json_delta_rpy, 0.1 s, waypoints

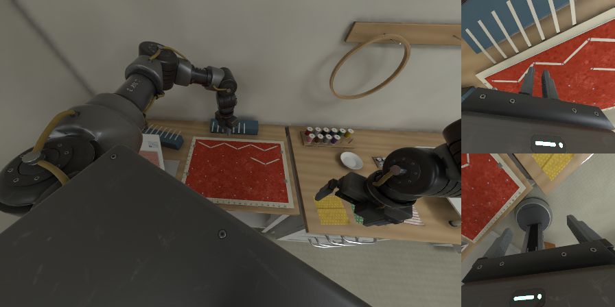R 355 -155 1108, 0 0 -100, 0 -100 0, 110. L 570 347 902, 0 -1 -100, -16 -99 1, 16. Base. Head 32 56. Camera 111 38 1521, 47 30 -83, 53 -85 0

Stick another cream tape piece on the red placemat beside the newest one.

{"right": {"position": {"x": 0.0, "y": -0.2, "z": -0.1}}, "left": {"position": {"x": 11.6, "y": 88.4, "z": -8.6}, "rotation": {"roll": 0.3, "pitch": 0.2, "yaw": 30.1}}, "base": {"forward": 0.2, "left": 0.0, "turn_left": 0.0}, "head": {"pan": -0.7, "tilt": -0.3}}
